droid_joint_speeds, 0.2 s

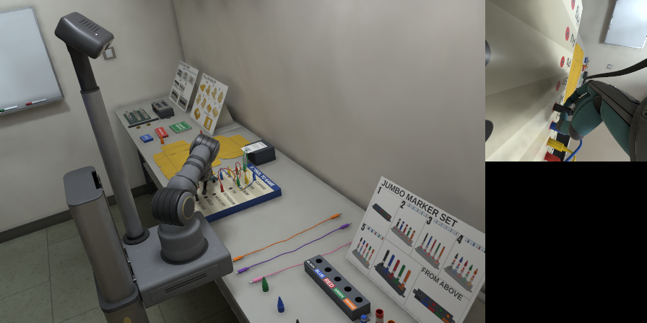R joints -42 71 31 77 15 -24 -107, 356 569 55, 72 27 -64, -35 94 1, 2, tips 13 28 90, 15 48 92, 6 38 52. Torso joints 587. Base. Camera -108 -1091 981, 31 84 -45, 90 -41 -14

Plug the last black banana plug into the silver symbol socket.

[0.00, -0.06, -0.01, 0.04, 0.03, 0.01, 0.00, 0.97, -0.015, -0.050, 0.020, -0.010, 0.051, 0.025, 0.000, 0.000, 0.000, 0.000, 0.000, 0.000, 0.00]
